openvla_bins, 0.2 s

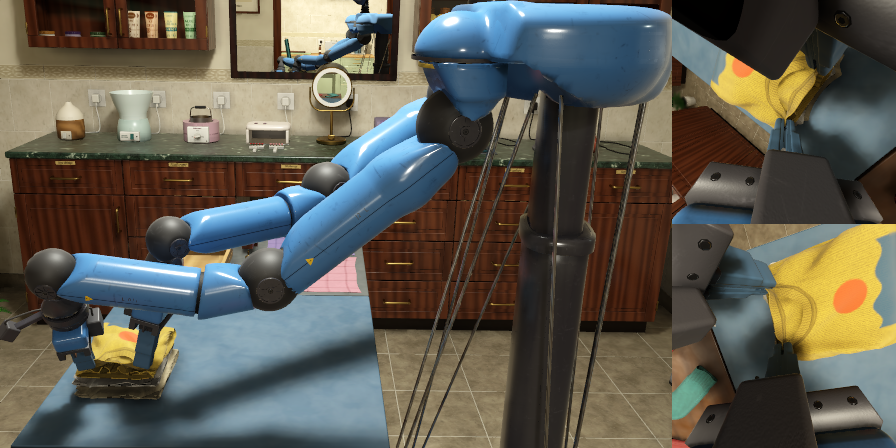R -330 231 1148, -26 93 27, 6 -26 96, 2. L -428 233 1143, -4 71 70, 27 68 -68, 3. Base. Camera 644, 2 -95 -30

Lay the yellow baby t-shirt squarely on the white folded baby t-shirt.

128 129 126 126 127 129 0 128 130 127 128 124 123 15 128 128 128
